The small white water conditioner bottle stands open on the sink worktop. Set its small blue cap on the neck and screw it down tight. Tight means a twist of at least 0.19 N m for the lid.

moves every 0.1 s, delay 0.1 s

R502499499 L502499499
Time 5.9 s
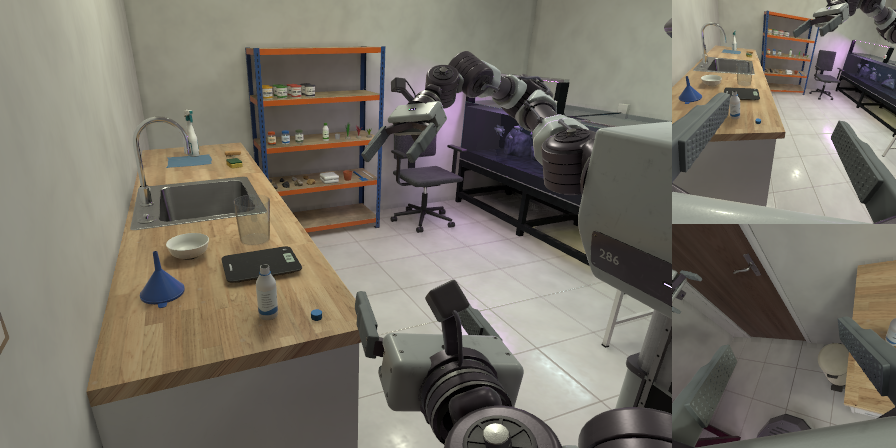C523 R523553459444550434432517571104e619535533 L518569355490507599599511509104e596560273

R500504500501502500500
R498510502501504499500
R493523504502507499500
R488535506503511498500 L501499500
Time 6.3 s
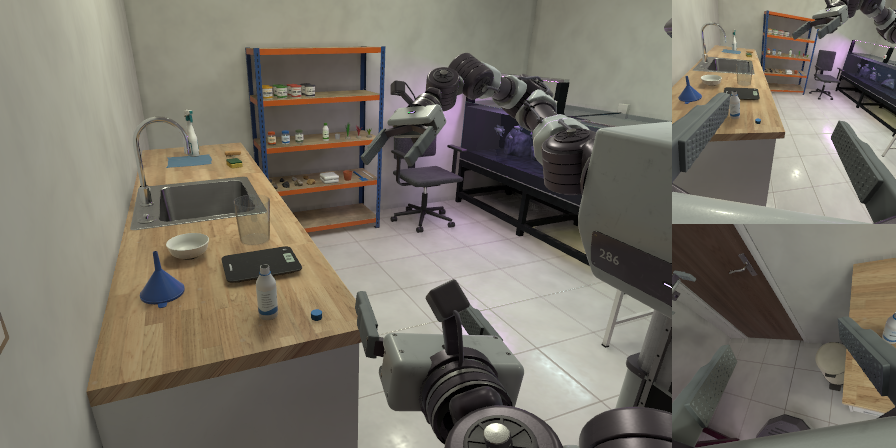C523 R522556460442551436434517573104e619535533 L518569355490507599599511509104e596560273

R484547507504513497500
R481554509504514497489
R480558510505514497500
R480560510505514497478
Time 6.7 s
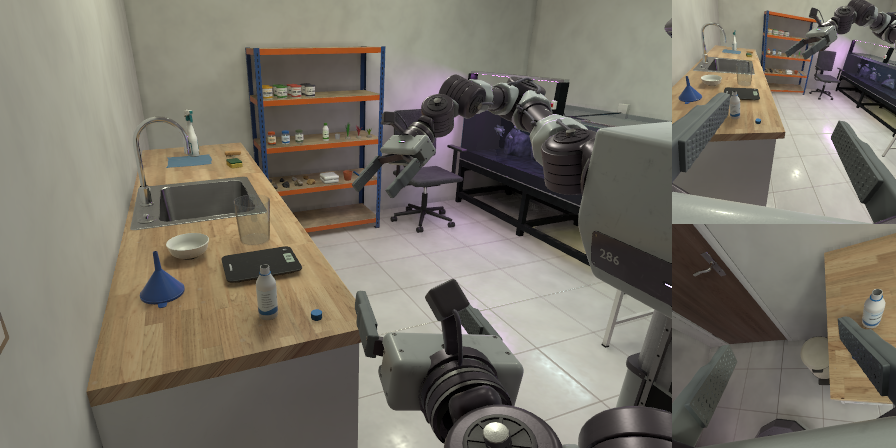C523 R515574463435556449448516584102e615535534 L518568355490507599599511509104e596560273

R480558510505514497500
R480559510504515497481
R479559510504515498500
R479559510505514498485 L502500499
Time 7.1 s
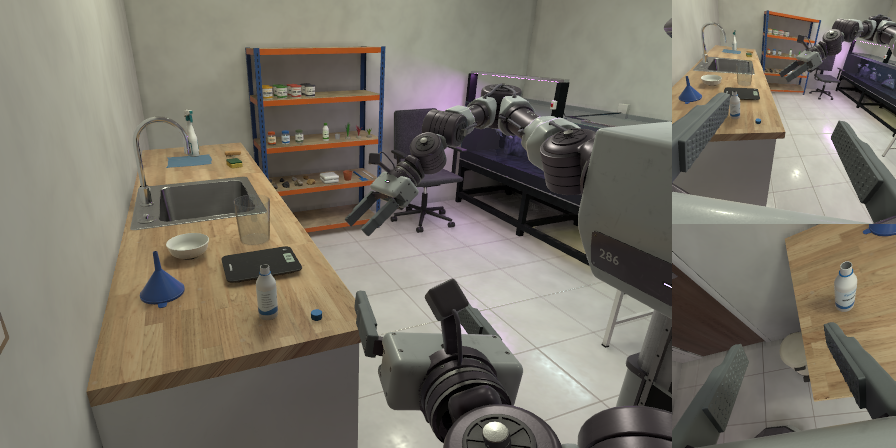C523 R506597467429561465465512593072e603539535 L518568355490507599599511509104e596560273

R479558509505514497500
R479558509505514497483
R479558509504515497500
R478557509505515498488
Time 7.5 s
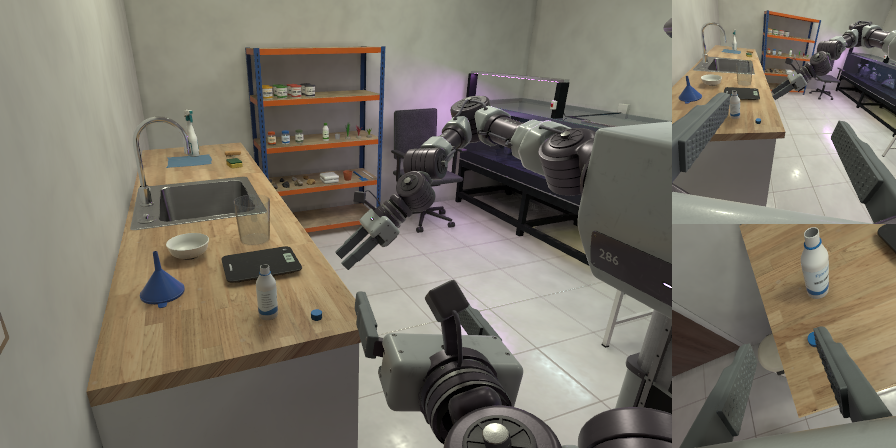C523 R498620471427566482483507598053e587547533 L518569355490507599599511509104e596560273

R478554508505514498500
R480547507504514498500
R485536505503512498500
R490523503503509498500
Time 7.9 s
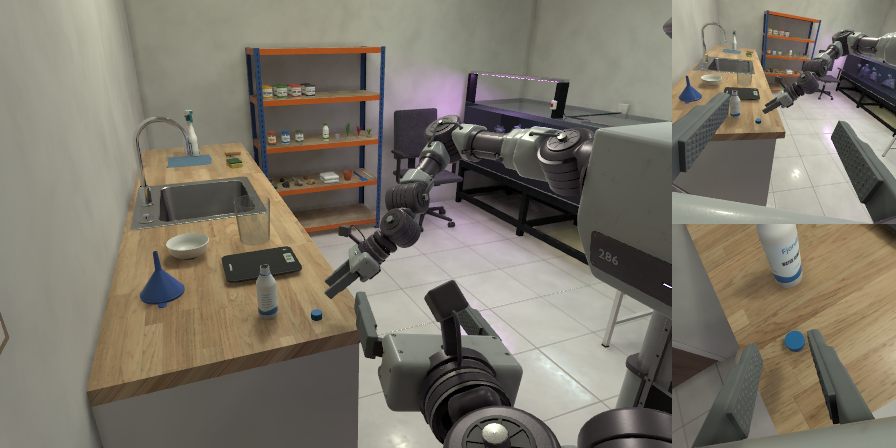C523 R489640474427569500501502600044e571558527 L518569355490507599599511509104e596560273

R495512501502506499500
hold
hold
hold
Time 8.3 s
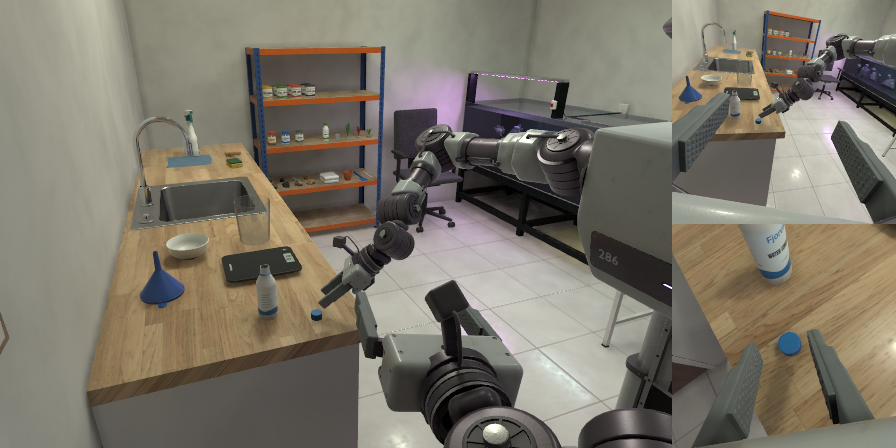C523 R487645474428570506508500600044e565564523 L518569355490507599599511509104e596560273

hold
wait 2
R502499500
hold
hold
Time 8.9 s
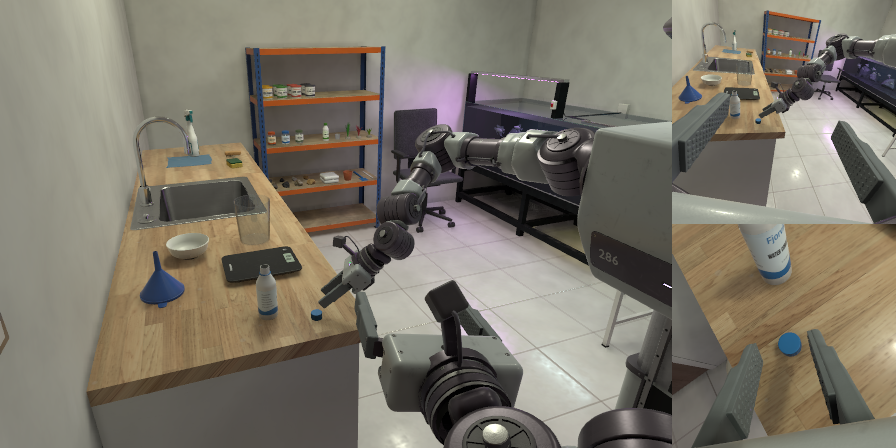C523 R487645474428569506508500600044e565564523 L518569355490507599599511509104e596560273

hold
hold
R498504500
R495509500
R491516501
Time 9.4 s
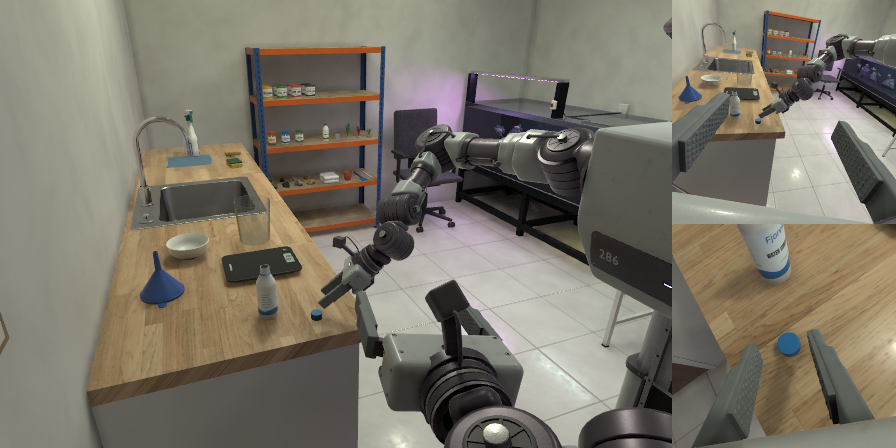C523 R487646475428569506508500600044e565564523 L518569355490507599599511509104e596560273

R489520501
R489521501e488510491
R491518501
R493512500
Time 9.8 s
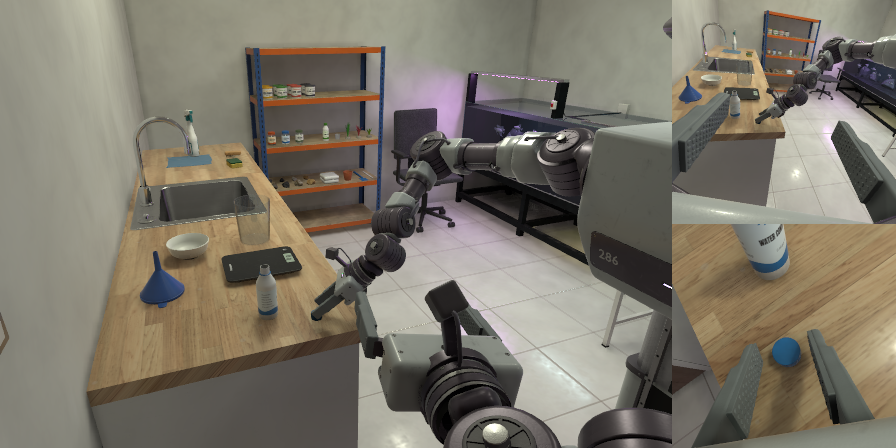C523 R482654475428570506508500600044e562568521 L518569355490507599599511509104e596560273

R497507500
R500503499
hold
hold
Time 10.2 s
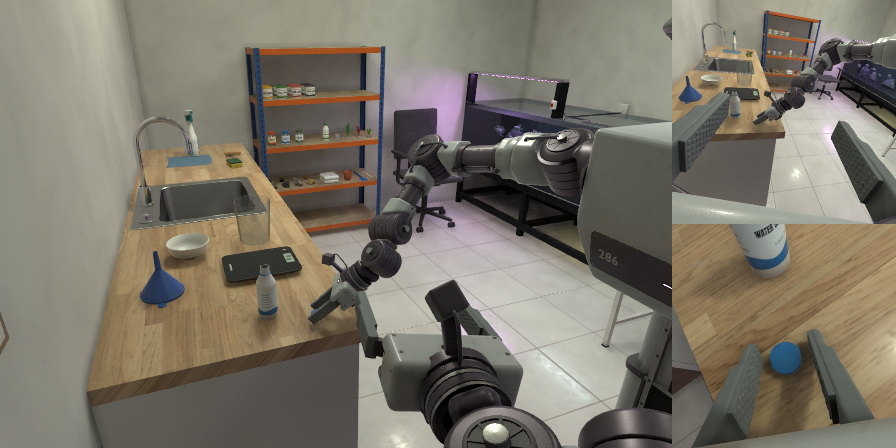C523 R481657475428570506508500600044e560569519 L518569355490507599599511509104e596560273

R501498500500500500473
hold
hold
hold
hold
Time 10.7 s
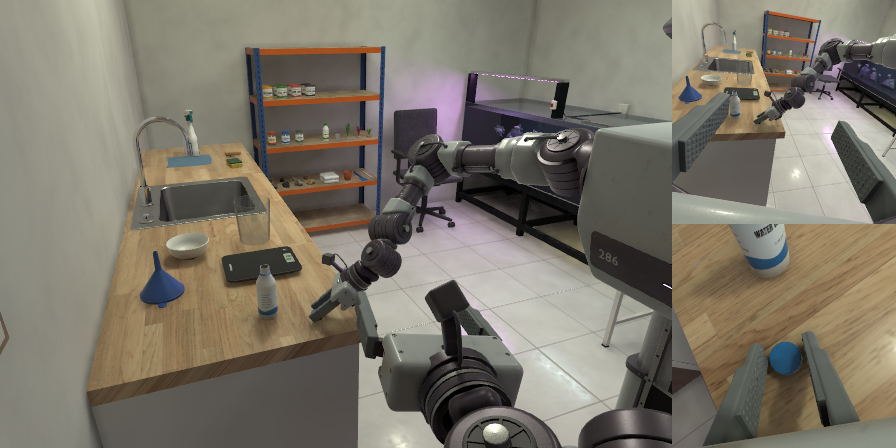C523 R481657475428570506508500600030e560569519 L518569355490507599599511509104e596560273

hold
hold
hold
R501492499
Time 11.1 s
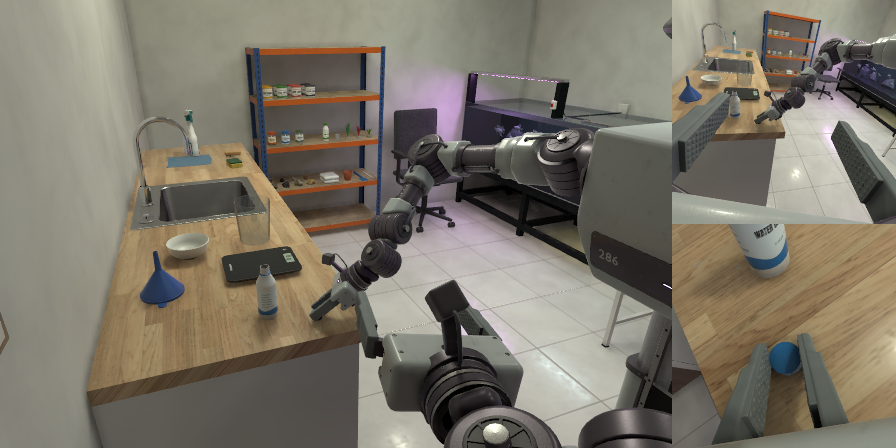C523 R481657475428570506508500600027e560569519 L518569355490507599599511509104e596560273

R500484499500499500500
R498470500
R497459500
R494448501
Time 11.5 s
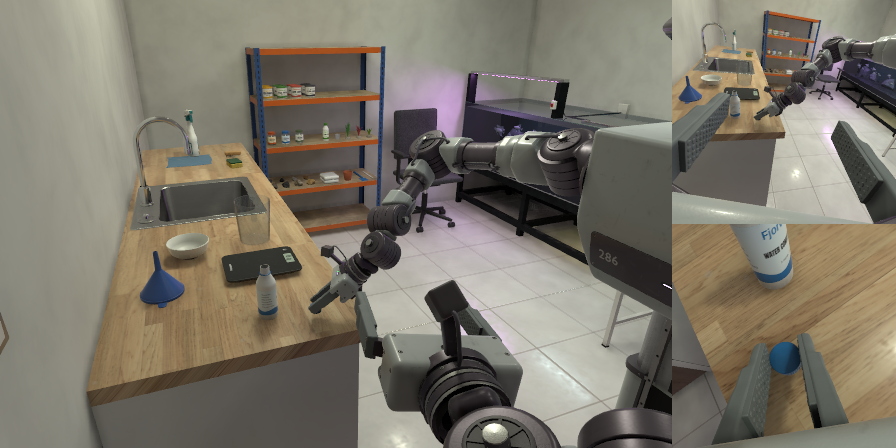C523 R480650475428570505507500600027e561567521 L518569355490507599599511509104e596560273

R491443500500499500500
R486443501
R481445502
R475454503
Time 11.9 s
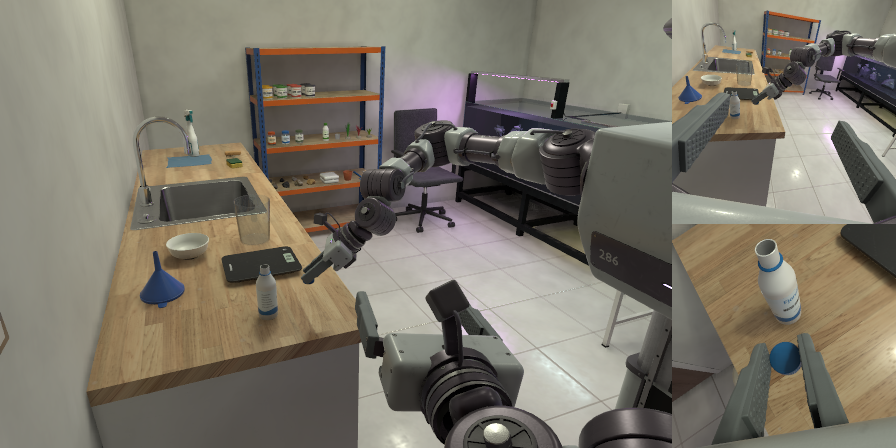C523 R476629476428570504506500600027e563560523 L518569355490507599599511509104e596560273

R470465503
R469480502500499500500
R472490501
R481497501
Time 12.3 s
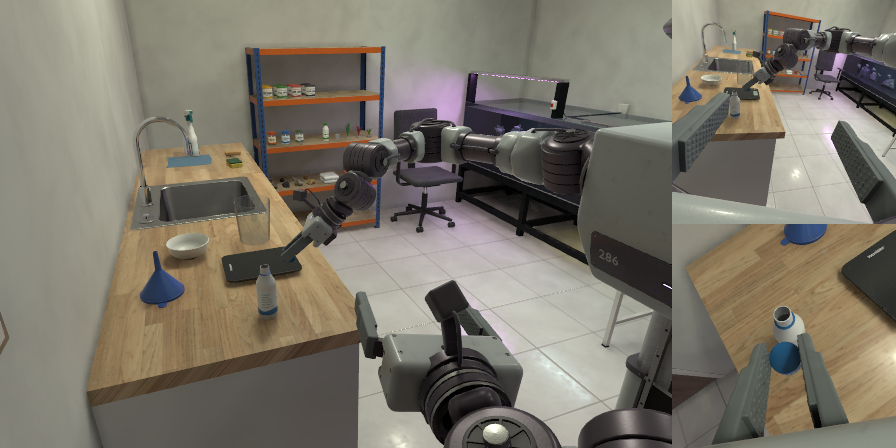C523 R464617477429570504506500600027e558558520 L518569355490507599599511509104e596560273

R489499500
hold
R500499499501500501500
hold
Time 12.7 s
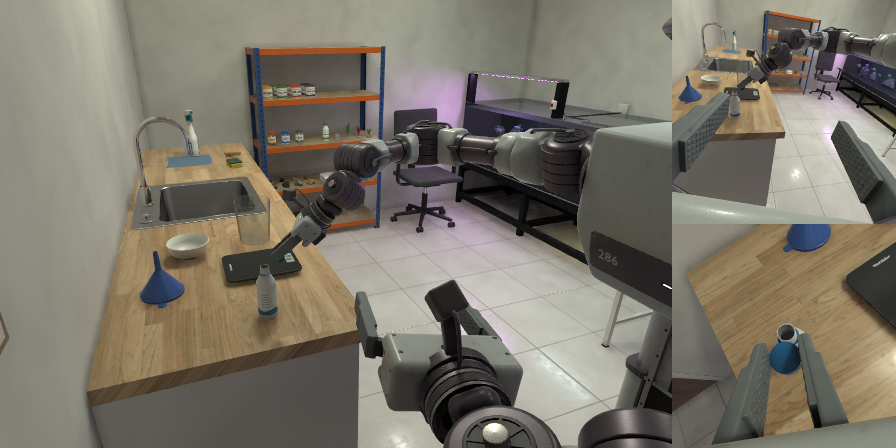C523 R459617477429570504505500600027e555559518 L518569355490507599599511509104e596560273

hold
hold
hold
R498499500
R493499500
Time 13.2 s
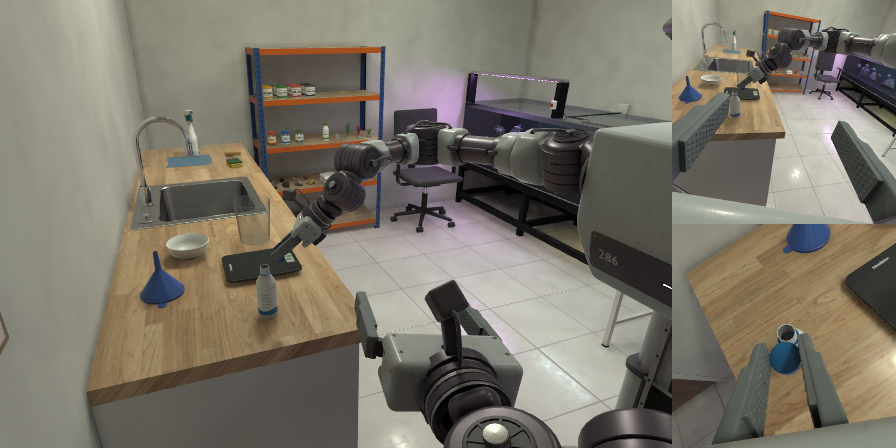C523 R459617477428569504505500600027e555559518 L518569355490507599599511509104e596560273

R488499501
R485499501
R484500501
R486502500
